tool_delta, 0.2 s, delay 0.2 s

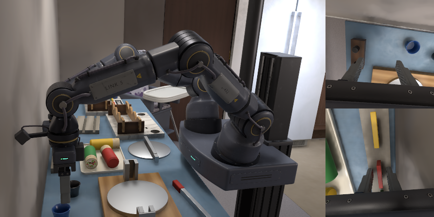R -385 551 1173, 0 100 0, -96 0 -27, 28. L -210 418 676, 0 100 0, -31 0 95, 69. Base. Camera 590, 2 29 96, 100 -6 0

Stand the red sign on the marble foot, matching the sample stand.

R500500501499500500475 L500500500500500500500 B500500500
